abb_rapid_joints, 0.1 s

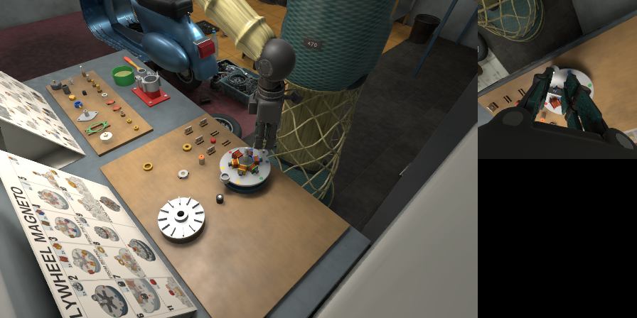R joints 121 23 56 120 -72 -60 -34, 581 15 124, 0 0 -100, 89 46 -1, 25. Torso joints 682. Base. Camera 1115 208 655, -60 -30 -74, -48 88 3
MoveAbsJ [121.4,23.2,56.3,120.2,-72.2,-60.1,-33.7], vmax, fine, tool0;
g_MoveTo 25.1;
Set_torso [682.2];
Set_base [0.0,0.0,0.0];

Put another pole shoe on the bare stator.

MoveAbsJ [119.4,20.9,58.6,118.0,-72.6,-60.8,-43.8], vmax, fine, tool0;
g_MoveTo 0.3;
Set_base [0.1,0.0,0.0];
